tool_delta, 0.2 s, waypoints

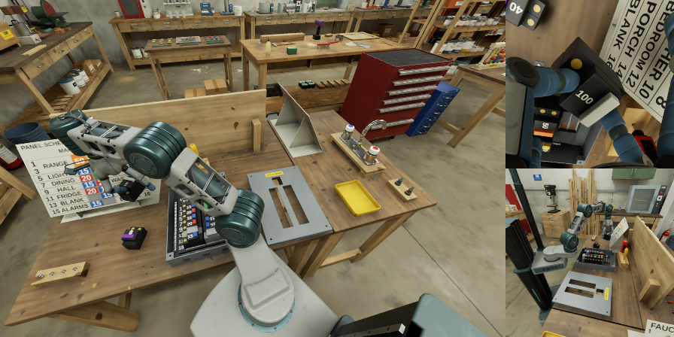R -458 540 452, 3 100 10, 22 -10 97, 34, tips 0 -27 155, 97 0 156, 0 26 156, -97 0 156. Base. Head -43 46. Camera 752, 0 72 70, 100 0 0

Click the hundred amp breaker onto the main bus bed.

R449534509501497533485t500516493i500500500m500475487r500500500 B500500500 E500500
